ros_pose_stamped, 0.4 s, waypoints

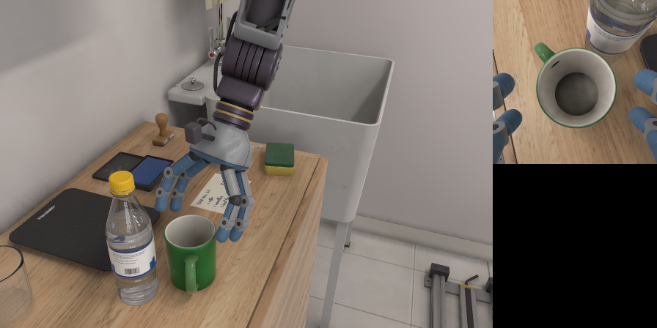R 679 148 931, 15 52 -84, 96 -27 0, 101, tips 18 -58 147, 18 58 147, -18 58 147, -18 -58 147. Base. Camera 442 622 1359, 27 -80 -53, -94 -33 2
pose: {position: {x: 0.6788, y: 0.1478, z: 0.9310}, orientation: {x: -0.764, y: -0.579, z: -0.225, w: 0.172}}
gripper: {position: 0.1006}
thumb: {thumb_x: 0.0182, thumb_y: -0.0584, thumb_z: 0.1465}
index: {index_x: 0.0184, index_y: 0.0583, index_z: 0.1466}
middle: {middle_x: -0.0184, middle_y: 0.0583, middle_z: 0.1467}
ring: {ring_x: -0.0184, ring_y: -0.0583, ring_z: 0.1468}
base: {forward: 0.0000, left: 0.0000, turn_left: 0.000}

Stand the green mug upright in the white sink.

pose: {position: {x: 0.6839, y: 0.1648, z: 0.8966}, orientation: {x: -0.764, y: -0.579, z: -0.226, w: 0.171}}
gripper: {position: 0.0999}
thumb: {thumb_x: 0.0182, thumb_y: -0.0581, thumb_z: 0.1466}
index: {index_x: 0.0184, index_y: 0.0577, index_z: 0.1466}
middle: {middle_x: -0.0184, middle_y: 0.0578, middle_z: 0.1467}
ring: {ring_x: -0.0184, ring_y: -0.0578, ring_z: 0.1468}
base: {forward: 0.0000, left: 0.0001, turn_left: 0.000}
